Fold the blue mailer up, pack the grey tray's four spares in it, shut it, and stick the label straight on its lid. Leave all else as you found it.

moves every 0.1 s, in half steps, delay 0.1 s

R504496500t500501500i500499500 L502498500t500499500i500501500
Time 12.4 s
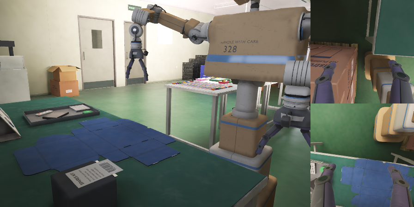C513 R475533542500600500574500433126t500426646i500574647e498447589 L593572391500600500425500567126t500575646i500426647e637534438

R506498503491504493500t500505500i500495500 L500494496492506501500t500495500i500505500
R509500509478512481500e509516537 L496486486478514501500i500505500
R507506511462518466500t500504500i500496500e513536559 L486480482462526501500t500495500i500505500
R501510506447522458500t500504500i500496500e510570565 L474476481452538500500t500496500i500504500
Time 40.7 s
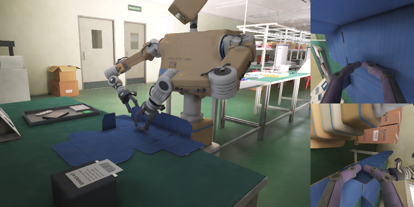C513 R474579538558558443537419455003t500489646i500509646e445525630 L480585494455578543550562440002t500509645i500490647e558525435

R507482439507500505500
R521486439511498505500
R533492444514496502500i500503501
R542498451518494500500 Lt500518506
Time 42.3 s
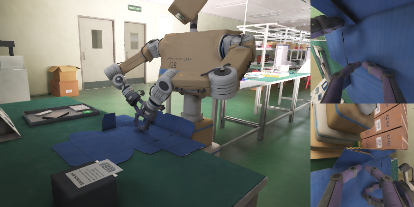C513 R491579517564567464540430441004t500490646i500510647e439533595 L480585494455578543550562440002t500509645i500490647e558525435

R423472531474510505500
R430486553472512501500
R439502576471510495500
R452514586474508489500
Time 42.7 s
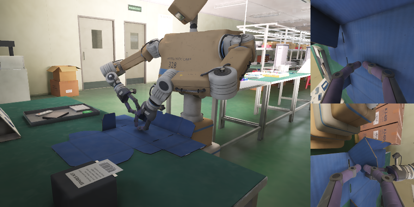C513 R476575524560561448538422451004t500489646i500510647e438528612 L480585494455578543550562440002t500509645i500490647e558525435

R469520592476520489500
R485522590479536494500
R503520588482550500500 Lt500519506
R512518581484558502500 Lt500519505
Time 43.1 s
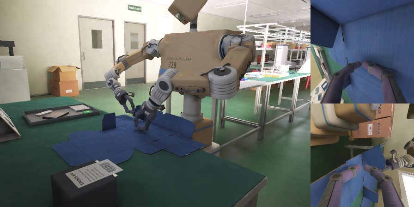C513 R469579542552549430526413458004t500489646i500510647e447519637 L480585494455578543550562440002t500509645i500490647e558525435

R513524575486560502500
R506536566488556501500
R494560547492536501500
R487580528
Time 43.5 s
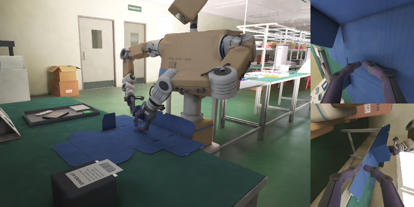C513 R470585557520542412511409459004t500489646i500510647e452506649 L480585494455578543550562440003t500509645i500490647e558525435

R476570501
R468548482 Lt500518506
R460524467
R459510465
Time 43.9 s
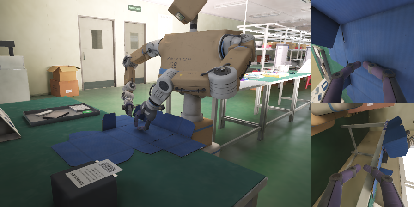C513 R464598556518541410510409460004t500489646i500510647e457518648 L480585494455578543550562440003t500509645i500490647e558525435

R473500475
hold
hold
hold
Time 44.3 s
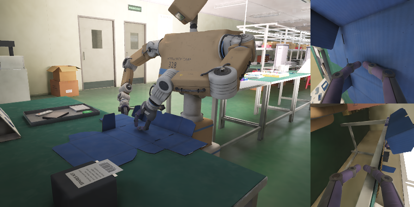C513 R459599552517541411510409460004t500489646i500510647e456522646 L480585494455578543550562440003t500509645i500490647e558525435

R492460499502494500500
R484422498502488502500i500501500
R481402494500484502500
R487404490500482502500
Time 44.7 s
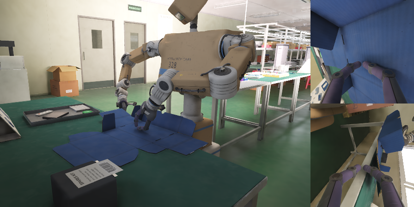C513 R457590552521542412512409459003t500489646i500509647e454515647 L480585494455578543550562440003t500509645i500490647e558525435

R499404476498478502500
R514410462498472502500
R522420445498468502500
R520432435498468502500i500502500
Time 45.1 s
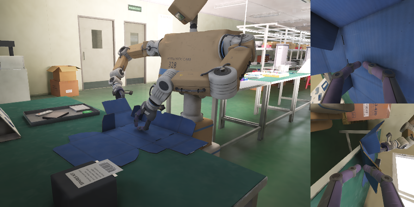C513 R457572546535542417520409463003t500489646i500509646e450503646 L480585494455578543550562440002t500509645i500490647e558525435

R520442429498470504500e477560456 Lt500517507
R522450429502472504500e471564441
R528462432506478503500
R531476438510482503500i500502501
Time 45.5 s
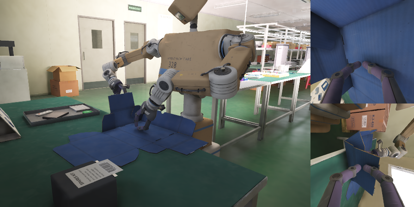C513 R462561532550543425529410468004t500489646i500509646e445513639 L481585494455578543550562440001t500508646i500490647e558525435

R531482442513486505500
R531482440513486505500 Lt500519505
R531482440512486503500
R530484446512486503500
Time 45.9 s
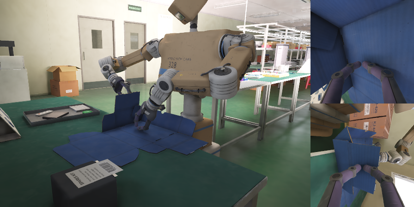C513 R468557520557550435535414464004t500489646i500510646e439522622 L481585494455578543550562440001t500508646i500490647e558525435

R520488465i500502501 Lt500519505
R510494487
hold
hold
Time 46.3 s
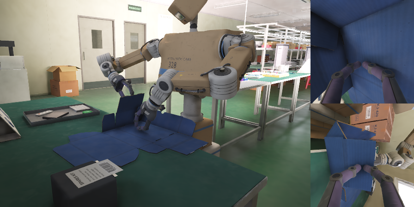C513 R471556514559554440538416462004t500489646i500510647e436524610 L480585494455578543550562440002t500509645i500490647e558525435

R467494528502500502500
R432490557505500505500
R416482569507500507500
R425476563509500509500 L506508503t500519506
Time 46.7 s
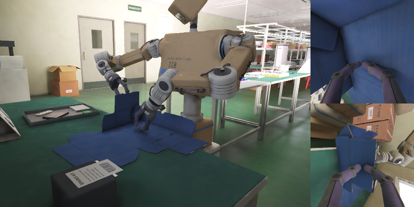C513 R462555522558556441539417460005t500489646i500511647e436520614 L480585494455578543550562440002t500509645i500490647e558525435

R452462540516500516500i500500501e484446502 L506496503
R485454510521500522500i500499500e477442475 L510482499
R524476469521500526500e475458445 L535476474498498496500
R555508435519502524500i500499499e476472418 L562476446495496495500t500511503
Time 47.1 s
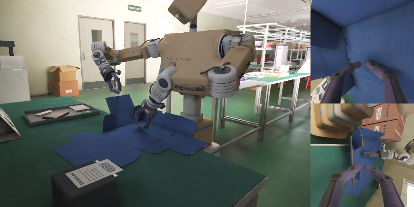C513 R453548528551568448548427452005t500489646i500511647e433510616 L481583494455579543551562440012t500519649i500490647e558524434

R572526415517502522500e479478396 L580476430493494493500t500504501
R572530415515502520500e486476385 L584474427493494493500t500494498
R569536421512502519500e497482377 L584474429493494493500t500487496
R568544425510502517500e509496378 L586476431495496495500t500487496
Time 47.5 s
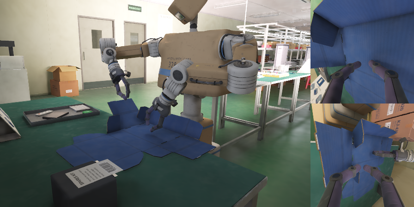C513 R466554511539581456558442443004t500489646i500510647e429504597 L497579480457582537556557439016t500522649i500490647e570519426

R560558432505502511500 L593484438510500503500
R553574441 L598492448526502513500t500496499
R550584446 L605496453537504522500
R546586450 L608498457539504525500
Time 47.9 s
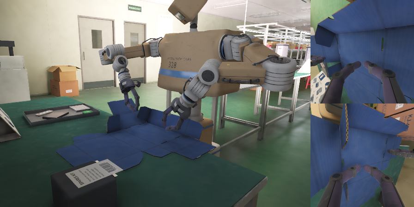C513 R478568498533585460561448440004t500489646i500510647e432507576 L515576468453576545554565446005t500511646i500490647e595515420

R532574466 L604500463539504525500
R518562484 L600502474537504524500
R506550497 L593506505526504517500
R502542502 L587512538513502508500
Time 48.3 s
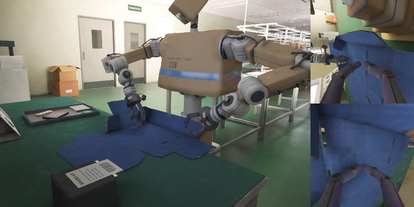C513 R484582491533585460561448440004t500489646i500510647e437517568 L536576461444553563540585464004t500511646i500490647e624511426

R500524502 L582518565
R498512504500500500500 L569520570
Rt500494503 L532518563496500497500
Rt500492504 L492516551491500493500
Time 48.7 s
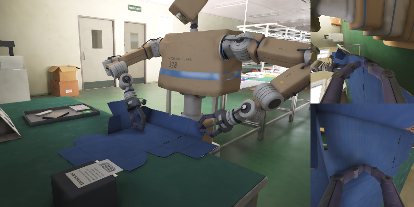C513 R484586491533585459561447441000t500496643i500511647e439521568 L552580473443550565538586467004t500510646i500490647e634506431

Rt500490504 L461514541489500491500
Rt500488505 L450512534489500491500
R500504504t500487505 L464506522
Rt500486506
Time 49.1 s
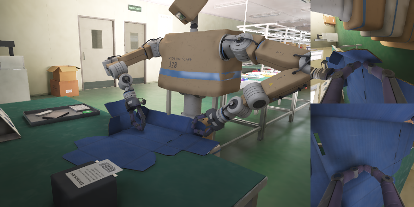C513 R484586491533585459561447441000t500496643i500511647e439521568 L544583481446558561542582461003t500510646i500490647e630512429

Rt500485506 L498498504
Rt500484506
Rt500483506 L504498502498498500500
Rt500482506 L528492497498486498500
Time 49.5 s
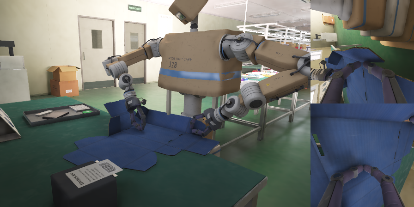C513 R484586490533585459561447441000t500494644i500511647e439521568 L543583481446558561543581460003t500510646i500490647e629513429

Rt500481506 L545484493500474498500
Rt500480507 L528476484500476498500
Rt500480507 L491468477500486500500
Rt500480507 L457466481t500501500
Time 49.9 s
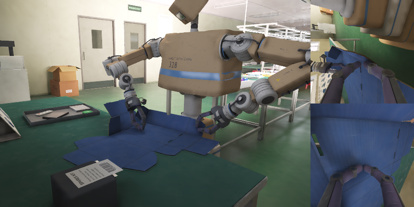C513 R484586490533585459561447441001t500493644i500511647e439521568 L549580478439559552549580466004t500510646i500490647e636506432

Rt500479506 L442468491498500498500
L436474506497502492500e449534476
Rt500478507 L436480518499504488500e430538470
L441490529504508481500t500499500
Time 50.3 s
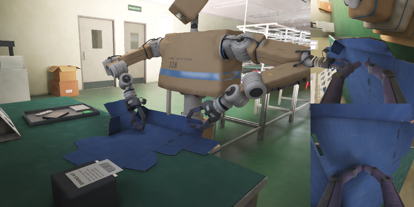C513 R484586490534585459561447441002t500492644i500511647e439521568 L537574477440562551551579465004t500511646i500490647e631509429

Rt500478507 L448498536511512476500
L457506543517514474500
Rt500478506 L467514546519514474500
Rt500477506 L480524553515512478500
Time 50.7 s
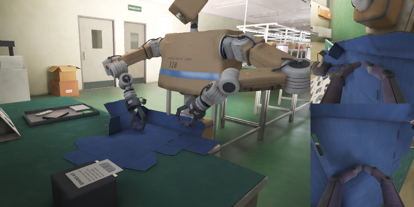C513 R484585490534585459561447441002t500492645i500511647e439520568 L528575484455565562561572468003t500510646i500490647e612517423

L488528552510510485500
L496518535505506491500
L500504514
hold
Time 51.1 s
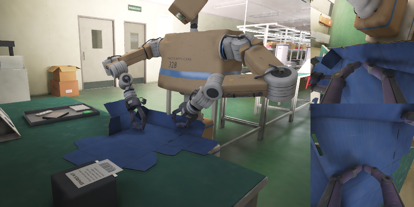C513 R484585490534585459561447441002t500492645i500511647e439521568 L526580492466564568566568469003t500510646i500490647e599524424

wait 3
L498498502
L494498501
hold
L498498500
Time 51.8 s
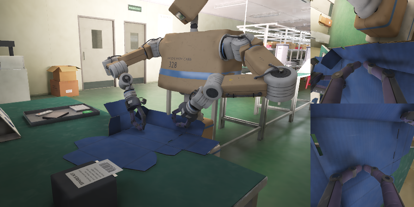C513 R484585490534585459561447441002t500491645i500511647e439521568 L525580492466564568566568469003t500510646i500490647e599524424

hold
hold
L507476473493494509500
L518458445486488520500
Rt500477507 L538458433480482533500
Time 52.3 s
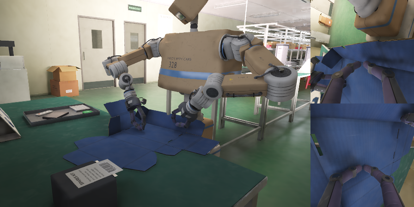C513 R484585490534584459561447441002t500492645i500511647e439521568 L525578490463565567565569468003t500510646i500490647e601523423

L553474435475478539500
L559492438473476544500
L553506437477478541500
L522512431482480520500
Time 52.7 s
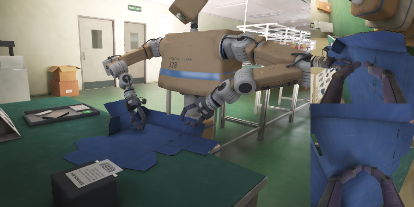C513 R484585490534585458561447441003t500491645i500511647e439520568 L534573476438562549551579465003t500510646i500490647e628511428

Rt500478506 L485512427489482495500
L451512429497482478500
L437512431499482474500
Rt500478506 L438514439499484474500e428532470
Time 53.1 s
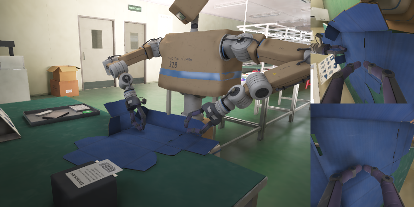C513 R484585490534585458561447441003t500491645i500511647e439520568 L533576461432564535553577465003t500510646i500490647e631508429

L448516450499488478500e428524474
L468524470500492486500e448516484
Rt500478506 L486530488e475516495
L498534498
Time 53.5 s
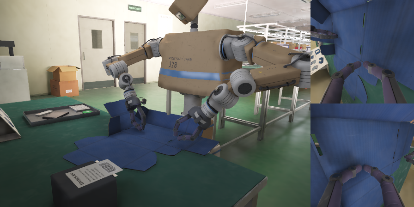C513 R484585490534585459561447441002t500491645i500511647e439520568 L523580450439573530567568470003t500510646i500490647e619513424

L500534502
L500520504498500500500
hold
Rt500479506 Lt500507503
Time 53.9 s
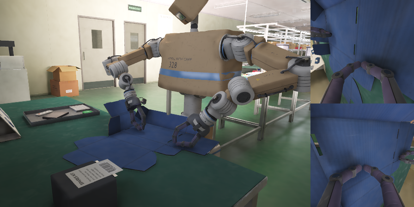C513 R484585490534585459561447441003t500491645i500511647e439521568 L523586449439573530567568470000t500505644i500490647e617516424

Lt500508504
R497512508 L498502504t500510504
R492510513502506502500 L486502504500506500500t500511504
R486510520502510500500 L470504502500512500500t500512505
R485512524502514500500 L462504501500514498500t500513505
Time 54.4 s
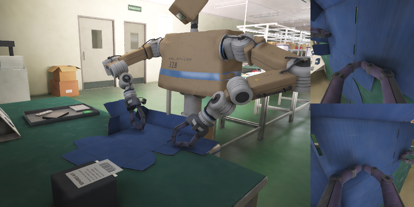C513 R483585491532585458559447439003t500491645i500511647e438521569 L521586449440573531566568468000t500505644i500490647e616516424

R485512526502514500500 L462504501500514498500t500514505
R485512526502514502500t500480507 L462504503500514500500t500515505
R485512526502514500500 L464504502500514500500
R487512526502514500500 L464504502498514498500t500516506
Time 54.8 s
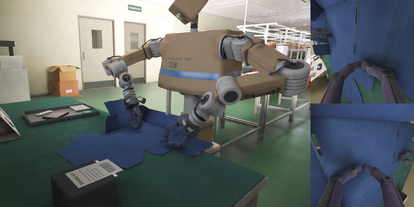C513 R480585494528585455553447434002t500491645i500511647e437521574 L513586449443573537563568462000t500507644i500490647e607519423

R487512524502514500500 L464506502498512498500t500516506
R490512519t500479506 L476506503500508500500t500517506
Lt500517506
Lt500517506
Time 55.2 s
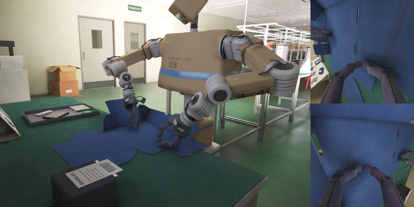C513 R478585497525584453548447430002t500492645i500511647e436522578 L507586449446573541560568457001t500508645i500490647e599519422

Lt500518506
L500506504
L500496502t500519505
L498482502
Rt500479505 L500474500
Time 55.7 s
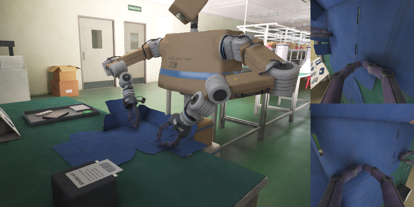C513 R478585497525584453548447430002t500492645i500511647e436522578 L507585449446573541560568457004t500511646i500490647e598519422

L510470501502502502500
Rt500478506 L545476507511510509500t500505501
L582482512518520516500t500493499
L602490512524524519500t500486497
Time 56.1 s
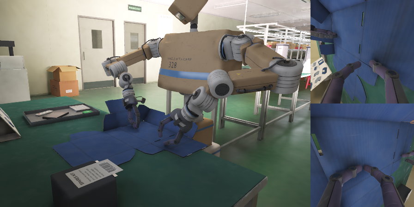C513 R478586497525584453548447430002t500492644i500511647e436522578 L510580449446571545557570458020t500526650i500490647e602517421

L604492514525524521500t500487497
R499510508 L599496522522520517500t500492497
L593498535518516512500
L589504552511510507500
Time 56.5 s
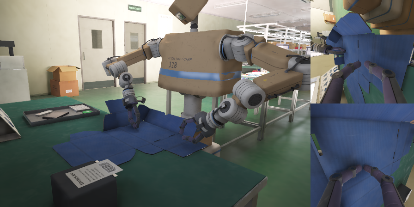C513 R478585497525585453548447430002t500491644i500511647e436522578 L531578453445555563541583463006t500512647i500490647e618514424

L584508564t500499500
L581512569
L571512570
L538518564498502498500
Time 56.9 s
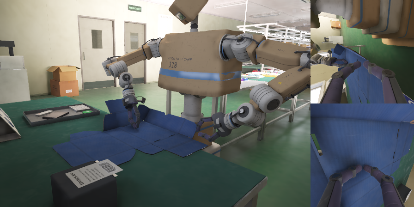C513 R478585497525584453548447430003t500491645i500511647e436522578 L549580464446550568537586465004t500511646i500490647e631509429

L501526560496502497500
L469532556493502495500
L454532550491500493500e458546489
L466520532
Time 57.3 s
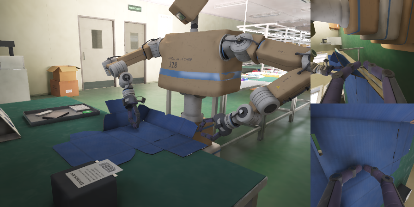C513 R478585497525585453548447430003t500491645i500511647e436522578 L551586477448553567538585462004t500510646i500490647e632512430

hold
L498498504
hold
L498494498
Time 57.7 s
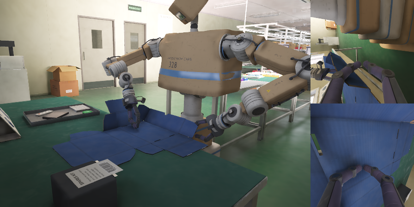C513 R478585497525585453548447430003t500491645i500511647e436522578 L547588481449556565540583460004t500510646i500490647e628515429

L488482483498500498500
L476468469496498498500
L470460465494500499500
Rt500480507 L466458468496500498500
